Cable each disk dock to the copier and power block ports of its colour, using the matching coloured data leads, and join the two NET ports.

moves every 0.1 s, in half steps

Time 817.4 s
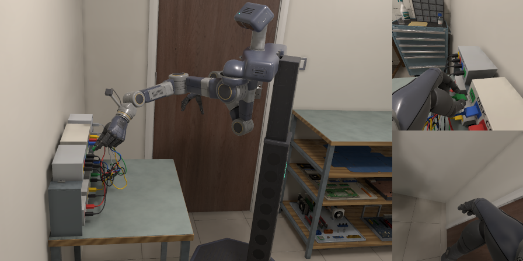C522 R507683780500600500404500529096t515488623i521606624m504606625r487607622l472604602e574687742 L419662590436574481471500596004t516466624i515438625m506455562r490457556l478458551e489622690

L498498499500490500500t499493498
L497498501500478500500
L498500499500474500500
L498500499500476500500
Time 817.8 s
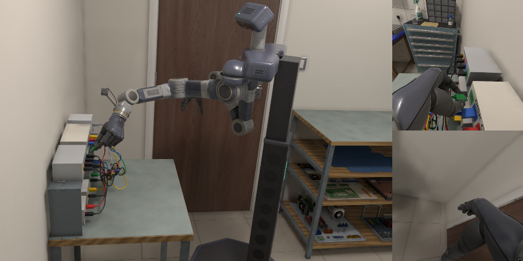C522 R506683780500600500404500529096t515488623i521606624m504606625r487607622l472604602e574687742 L418662589440574471456500590004t515466624i515438625m506455562r490457556l478458551e489627688

L500498500500484500500
hold
hold
L500500500502488501500
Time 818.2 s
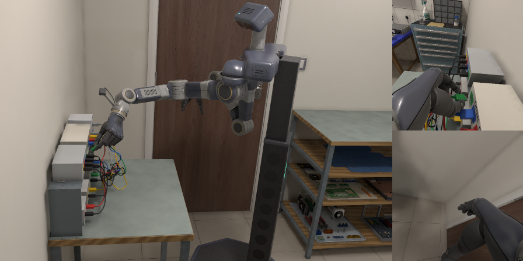C522 R506683780500600500404500529096t515488623i521606624m504606625r487607622l472604602e574687742 L418662589442575467451500587004t515466624i515438625m506455562r490457556l478458551e489629687

L497500501502476501500
L496500499500482500500
L494498498
L496498499500498500500
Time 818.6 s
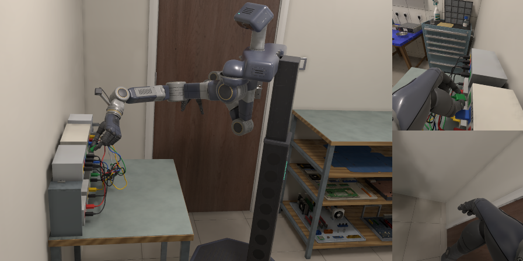C522 R506683780500600500404500529096t515488623i521606624m504606625r487607622l472604602e574687742 L417662589446575462442500582004t515466624i515438625m506455562r490457556l478458551e487630684

L498498499
hold
L500500500
L498500499
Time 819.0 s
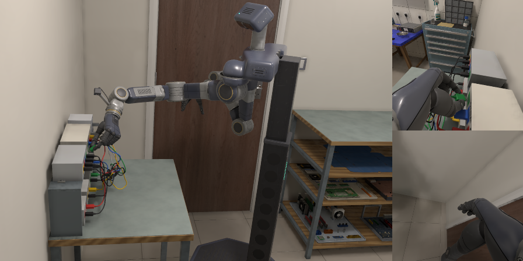C522 R507683780500600500404500529096t515488623i521606624m504606625r487607622l472604602e574687742 L416662589446575461442500581004t515466624i515438625m506455562r490457556l478458551e486630684

L498498499
hold
L500498500t502493498i501509497
L500498500
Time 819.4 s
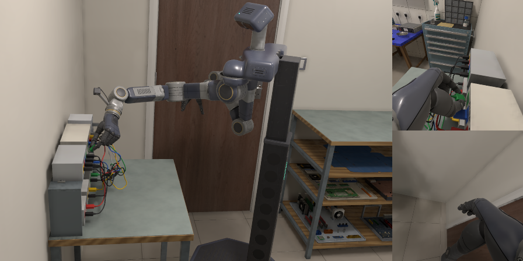C522 R506683780500600500404500529096t515488623i521606624m504606625r487607622l472604602e574687742 L416662589446575461442500581004t515466624i515438625m506455562r490457556l478458551e486630684

hold
hold
hold
L506500500
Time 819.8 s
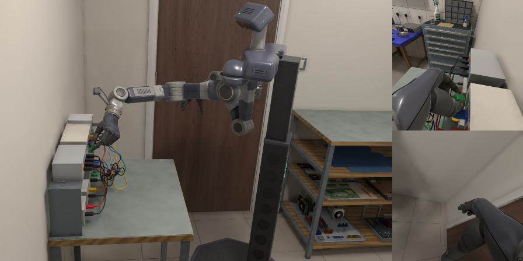C522 R506683780500600500404500529096t515488623i521606624m504606625r487607622l472604602e574687742 L416662589446575461442500581004t515466624i515439625m506455562r490457556l478458551e486630683

L511500500
L515500501
L516500502
L513500500
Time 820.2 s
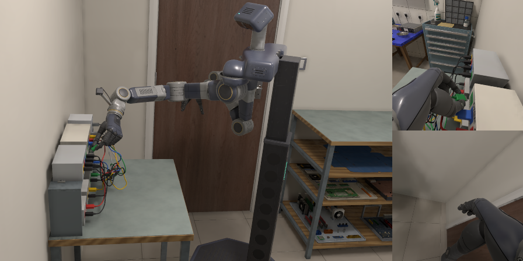C522 R506683780500600500404500529096t515488623i521606624m504606625r487607622l472604602e574687742 L418662589446575461442500581004t516466624i515439625m506455562r490457556l478458551e487630685

hold
hold
hold
L499496497499510502500
L494494498499518502500
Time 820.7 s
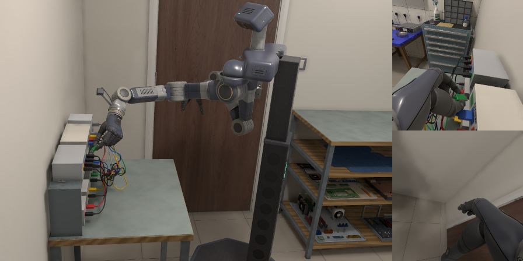C522 R506683780500600500404500529096t515488623i521606624m504606625r487607622l472604602e574687742 L418662589444574463444500583004t516466624i515439625m506455562r490457556l478458551e488630686

L496494499500512500500
L496496499500504500500
L497498497
L497498497
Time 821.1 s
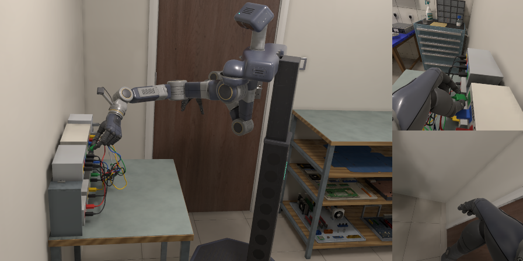C522 R507683780500600500404500529096t515488623i521606624m504606625r487607622l472604602e574687742 L417661589442574466449500586004t516466624i515439625m506455562r490457556l478458551e488629686

L498500499
hold
L497500501
L496500500
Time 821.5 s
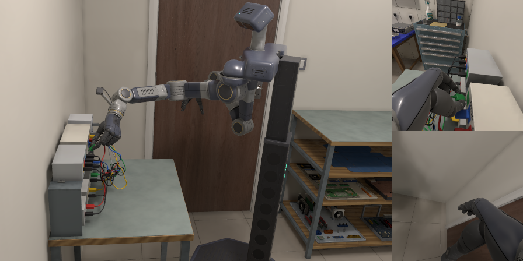C522 R507683780500600500404500529096t515488623i521606624m504606625r487607622l472604602e574687742 L416662589442574466449500586004t515466624i515439625m506455562r490457556l478458551e487629685

hold
Lt500491497i501507498
hold
hold
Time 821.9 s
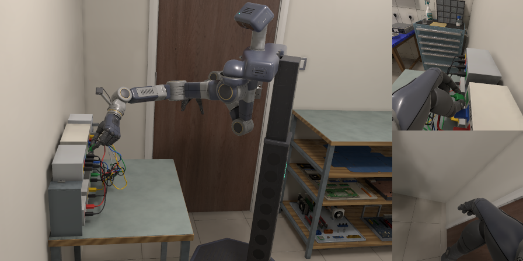C522 R507683780500600500404500529096t515488623i521606624m504606625r487607622l472604602e574687742 L416662589442574466449500586004t515466624i515438625m506455562r490457556l478458551e487629685

L506498500
L511498500
L515498499
L517498500
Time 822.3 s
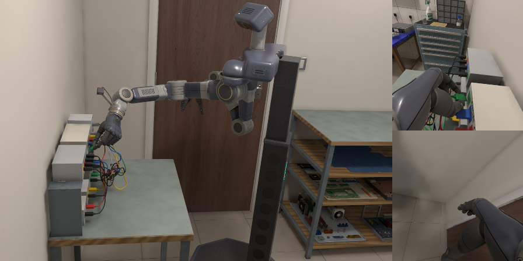C522 R506683780500600500404500529096t515488623i521606624m504606625r487607622l472604602e574687742 L417662589442574466449500586004t514465624i515438625m506455562r490457556l478458551e488629686

L513498500
hold
hold
hold
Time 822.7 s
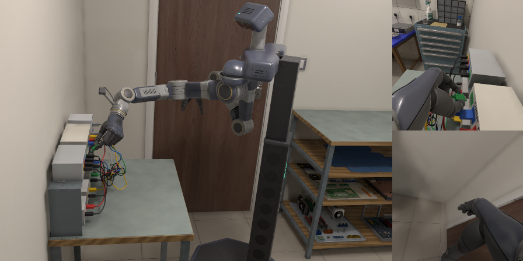C522 R506683780500600500404500529096t515488623i521606624m504606625r487607622l472604602e574687742 L418661590442574466449500586004t514465624i515438625m506455562r490457556l478458551e489629687

L496500499500490500500
L492500499500482500500
L492500499500486500500
L494500498
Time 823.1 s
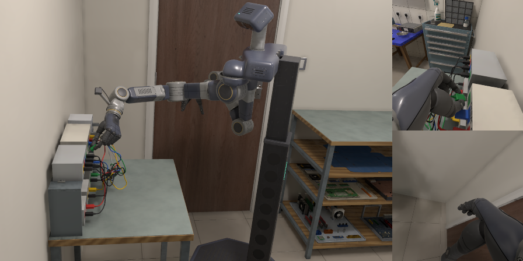C522 R506683780500600500404500529096t515488623i521606624m504606625r487607622l472604602e574687742 L416662589446574461441500581004t514465624i515438625m506455562r490457556l478458551e487630684

L499498497
L500496500
L500498500
L498500499
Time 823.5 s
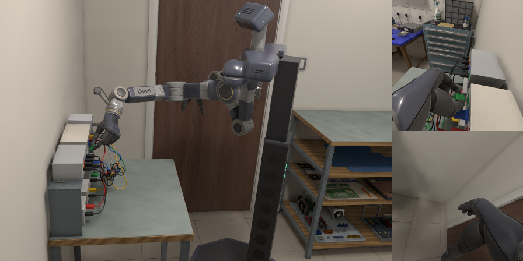C522 R507683780500600500404500529096t515488623i521606624m504606625r487607622l472604602e574687742 L416662589446574461441500581004t514465624i515438625m506455562r490457556l478458551e486630684

L497502501
L497500501
hold
Lt502490497i502510497
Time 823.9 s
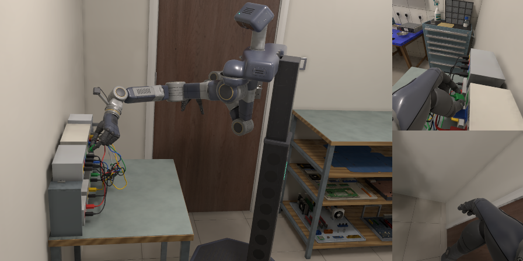C522 R507683780500600500404500529096t515488623i521606624m504606625r487607622l472604602e574687742 L416662589446574461441500581004t514465624i515438625m506455562r490457556l478458551e486630683

Lt501492498i501508498
hold
L500500500t502491498i501509498
L498500499t502489497i502512497
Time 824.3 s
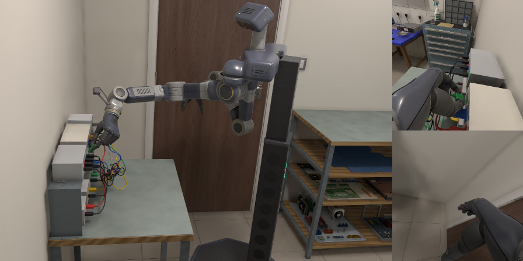C522 R507683780500600500404500529096t515488623i521606624m504606625r487607622l472604602e574687742 L415662589446574461441500581003t514464624i515437625m506455562r490457556l478458551e486630683

L496500499t502486495i502515495
L496500499t502484494i503518494
L496502500t503482493i503520493
L494502500t504480492i504522491
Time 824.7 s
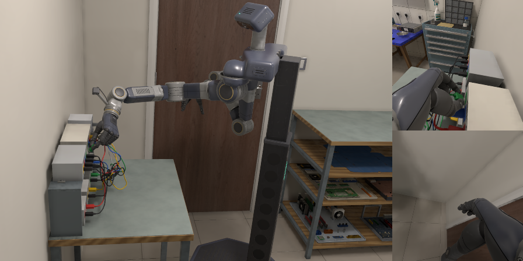C522 R507683780500600500404500529096t515488623i521606624m504606625r487607622l472604602e574687742 L415662589446574461441500581002t514463624i515437625m506455562r490457556l478458551e486630683

Lt504478491i504524490
hold
hold
hold
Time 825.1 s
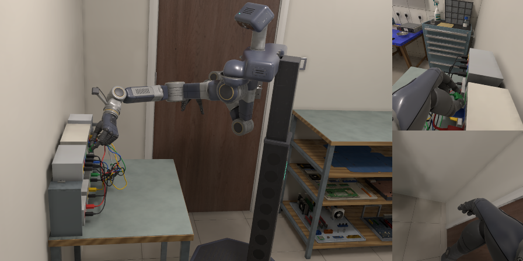C522 R507683780500600500404500529096t515488623i521606624m504606625r487607622l472604602e574687742 L414662589446574461441500581002t513463624i515437625m506455562r490457556l478458551e485630682

hold
L506500500t504479492i504523491
L515498499t504480493i504522492
L519498501t504481493i504521493
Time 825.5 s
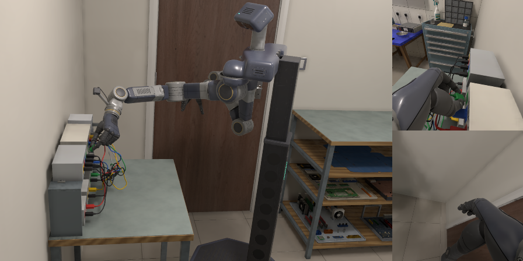C522 R506683780500600500404500529096t515488623i521606624m504606625r487607622l472604602e574687742 L416662589446574461441500581002t514464624i515438625m506455562r490457556l478458551e486630683

L521498501t503487496i503514496
L517498500t502492498i501509498
L509498499i500510497
hold
